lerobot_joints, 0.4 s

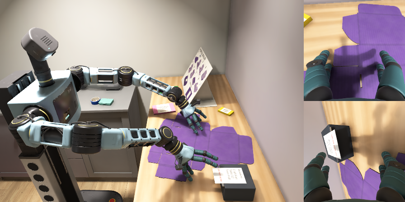R joints 97 20 -125 68 -124 44 85, 724 -180 912, 71 -13 -69, -67 13 -73, 112, tips 19 -72 128, 19 70 129, -19 70 129, -19 -72 128. L joints 81 23 -99 47 -93 34 -75, 749 178 879, 62 -22 -76, -24 -97 8, 112, tips 19 66 131, 19 -66 131, -19 -66 131, -19 66 132. Torso joints 686. Base. Camera 643 -847 1643, -13 85 -51, 99 9 -9
{"right_j1.pos": 97.4, "right_j2.pos": 20.5, "right_j3.pos": -124.9, "right_j4.pos": 67.9, "right_j5.pos": -123.9, "right_j6.pos": 44.2, "right_j7.pos": 85.2, "right_grip.pos": 100, "right_thumb_x.pos": 18.6, "right_thumb_y.pos": -71.8, "right_thumb_z.pos": 127.6, "right_index_x.pos": 18.6, "right_index_y.pos": 69.8, "right_index_z.pos": 128.8, "right_middle_x.pos": -18.6, "right_middle_y.pos": 69.9, "right_middle_z.pos": 128.7, "right_ring_x.pos": -18.6, "right_ring_y.pos": -71.5, "right_ring_z.pos": 128.0, "left_j1.pos": 80.7, "left_j2.pos": 23.1, "left_j3.pos": -99.2, "left_j4.pos": 46.6, "left_j5.pos": -92.9, "left_j6.pos": 33.9, "left_j7.pos": -75.2, "left_grip.pos": 100, "left_thumb_x.pos": 18.6, "left_thumb_y.pos": 66.1, "left_thumb_z.pos": 130.8, "left_index_x.pos": 18.6, "left_index_y.pos": -65.8, "left_index_z.pos": 131.0, "left_middle_x.pos": -18.6, "left_middle_y.pos": -66.2, "left_middle_z.pos": 130.9, "left_ring_x.pos": -18.6, "left_ring_y.pos": 65.7, "left_ring_z.pos": 131.5, "t1.pos": 685.9, "forward.pos": 0.0, "left.pos": 0.0, "turn_left.pos": 0.0}

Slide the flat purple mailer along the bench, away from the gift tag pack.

{"right_j1.pos": 98.9, "right_j2.pos": 30.6, "right_j3.pos": -122.2, "right_j4.pos": 78.9, "right_j5.pos": -119.8, "right_j6.pos": 44.8, "right_j7.pos": 75.3, "right_grip.pos": 100, "right_thumb_x.pos": 18.6, "right_thumb_y.pos": -71.9, "right_thumb_z.pos": 127.6, "right_index_x.pos": 18.6, "right_index_y.pos": 72.8, "right_index_z.pos": 127.8, "right_middle_x.pos": -18.6, "right_middle_y.pos": 73.9, "right_middle_z.pos": 127.2, "right_ring_x.pos": -18.6, "right_ring_y.pos": -71.9, "right_ring_z.pos": 127.9, "left_j1.pos": 87.4, "left_j2.pos": 32.1, "left_j3.pos": -107.2, "left_j4.pos": 73.7, "left_j5.pos": -107.9, "left_j6.pos": 41.7, "left_j7.pos": -43.8, "left_grip.pos": 100, "left_thumb_x.pos": 18.6, "left_thumb_y.pos": 66.1, "left_thumb_z.pos": 130.8, "left_index_x.pos": 18.6, "left_index_y.pos": -65.6, "left_index_z.pos": 131.5, "left_middle_x.pos": -18.6, "left_middle_y.pos": -65.6, "left_middle_z.pos": 131.5, "left_ring_x.pos": -18.6, "left_ring_y.pos": 66.0, "left_ring_z.pos": 131.4, "t1.pos": 686.4, "forward.pos": 0.0, "left.pos": 0.0, "turn_left.pos": 0.0}
